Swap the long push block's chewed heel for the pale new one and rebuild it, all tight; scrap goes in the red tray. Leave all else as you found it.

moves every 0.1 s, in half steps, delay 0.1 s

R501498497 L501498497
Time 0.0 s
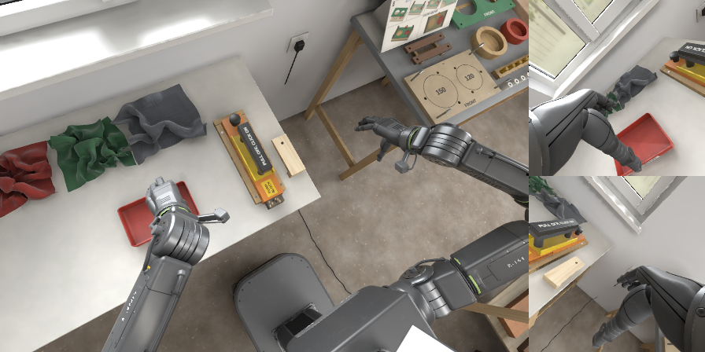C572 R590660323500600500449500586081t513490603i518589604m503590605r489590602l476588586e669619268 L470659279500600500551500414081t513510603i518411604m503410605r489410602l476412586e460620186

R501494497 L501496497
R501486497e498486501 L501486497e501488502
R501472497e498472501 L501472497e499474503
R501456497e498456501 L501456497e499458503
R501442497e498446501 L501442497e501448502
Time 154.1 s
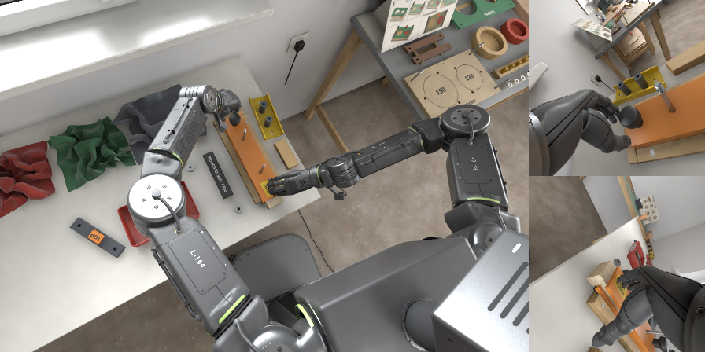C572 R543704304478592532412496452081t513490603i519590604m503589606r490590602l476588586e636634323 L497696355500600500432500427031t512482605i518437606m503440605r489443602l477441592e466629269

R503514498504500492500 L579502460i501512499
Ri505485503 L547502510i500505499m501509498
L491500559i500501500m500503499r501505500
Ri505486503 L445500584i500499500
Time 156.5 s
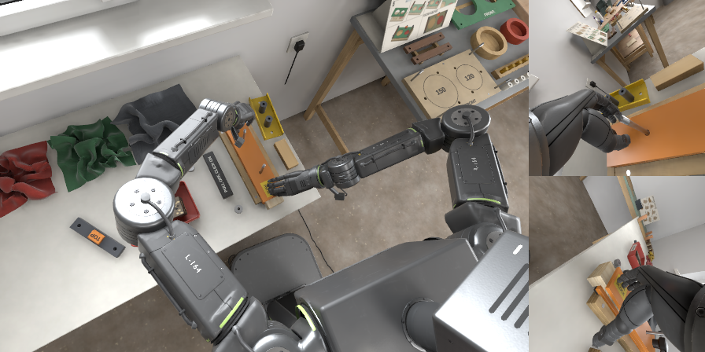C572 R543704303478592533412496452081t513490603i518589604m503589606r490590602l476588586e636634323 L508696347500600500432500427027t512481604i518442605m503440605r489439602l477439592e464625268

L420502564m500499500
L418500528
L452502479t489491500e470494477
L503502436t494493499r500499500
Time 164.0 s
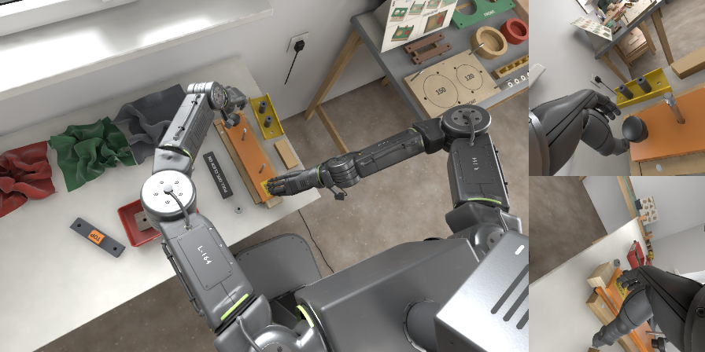C572 R543703303478592532412496452081t513490603i519588604m503589606r490590602l476588586e636634323 L501697359500600499432499427042t510487604i518433605m504432605r489432602l477430592e472632274

Ri504487503 Lt502502500
L501500497500498500500
Ri504487503 L503500486500492500500
L504500473500484500500
L505500463500478500500t502500500
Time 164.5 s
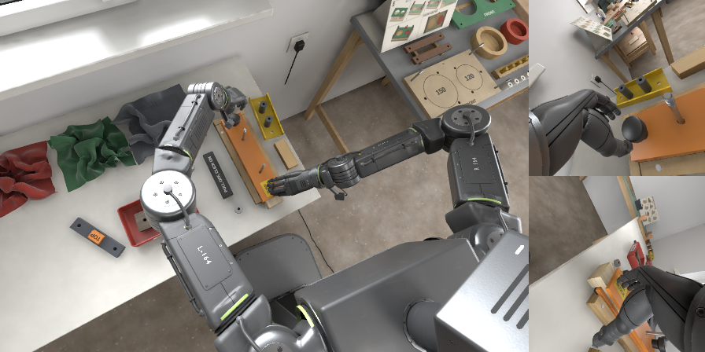C572 R543704303478592532413496452081t513490603i519588604m503589606r490590602l476588586e636634323 L501697358500600499432499426044t512489604i518433605m504432605r489432602l477430592e471632273

Ri504487503 L505500461502478499500
L505500471502484499500
Ri504487503 Lt500499500
Ri504487503
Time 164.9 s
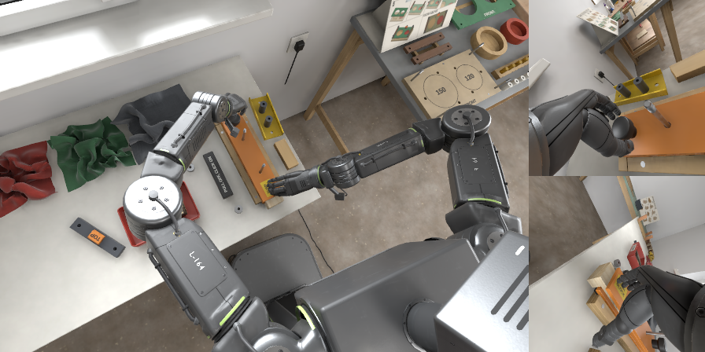C572 R543704303478592532413496452081t513490603i518588604m503589606r490590602l476588586e636634323 L502697353500600500441500419045t513490604i518433605m504432605r489432602l477430592e466628269

hold
hold
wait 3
Lt500496500i500503500m500504500r500503500l500503500
Lt500495500i500505500m500505500r500505500l500505500
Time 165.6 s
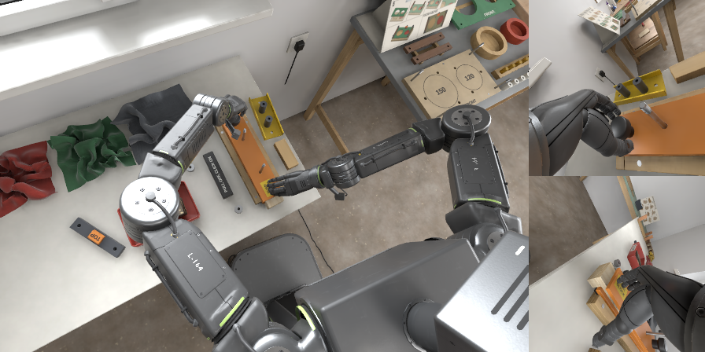C572 R543704303478592532413496452081t513490603i518588604m503589606r490590602l476588586e636634323 L502697352500600500442500419044t513489604i518433605m504432605r489432602l477430592e465627269

Li500505500m500505500r500505500
Ri503487503 Lt499496500i500505500m500505500r500505500l500504500
Lt499496500i500505500m500505500r500505500l500504500
Li500502500m500501500r500505500l500504500
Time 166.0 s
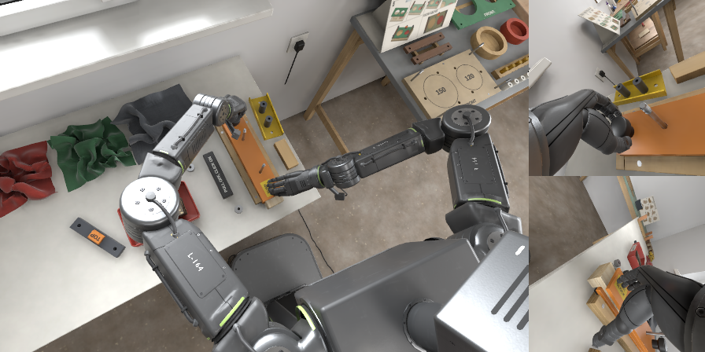C572 R543704303478592532413496451081t513490603i518588604m503589606r490590602l476588586e636634323 L502697353500600500442500419033t513484604i518439605m504438606r489439602l477436592e465627269

Lt500496500i500499500r500505500l500504500
Lt501494499i500504499m500503499r500504500l500506500
Ri504487503 Lt502482495i499512497m500508497
Lt503472490i499518495m500511496
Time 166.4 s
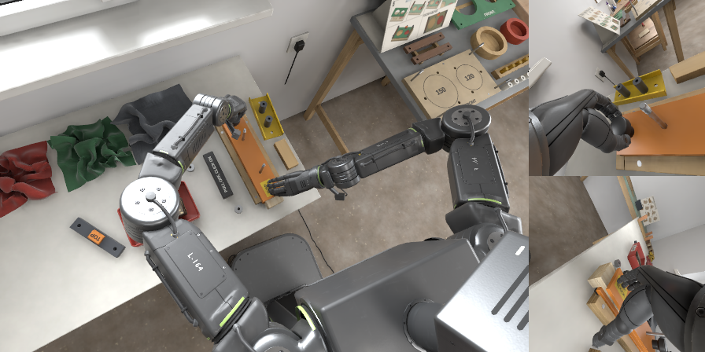C572 R543704303478592532413496451081t513490603i517588604m503589606r490590602l476588586e636634323 L502697352500600500442500419030t513481604i518439605m503438606r489444602l477442592e465627269

Lt503471489i499518495m500511497
Lt503471489i499519495m500512497r500502500l500501500
L499500498500506500500
L499500498500522500500m501512496r500501500
L499500498500538500500
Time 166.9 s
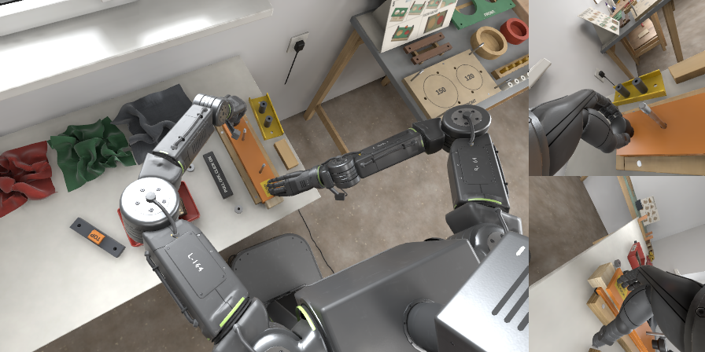C572 R543704303478592532413496451081t513490603i517588604m503589606r490590602l476588586e636634323 L502697352500600500441500420027t513479604i517441606m503439606r489447602l477444592e465627269

L497500499500550500500
L500500500500556500500
L502500499499558498500t498472489i500520494
L501500497500558500500
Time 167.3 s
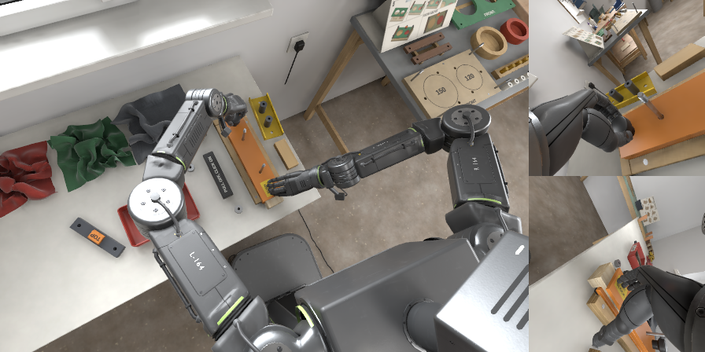C572 R543704303478592532413496451081t513490603i518588604m503589606r490590602l476588586e636634323 L502697353500600500423500437026t519479604i516440606m503441605r489447602l477444592e467632270

L502500496500558500500t493472489i501520493m501509497
L502500496500556500500
L502500496500556500500t491472488
L499500498500550500500i499517495m502510497
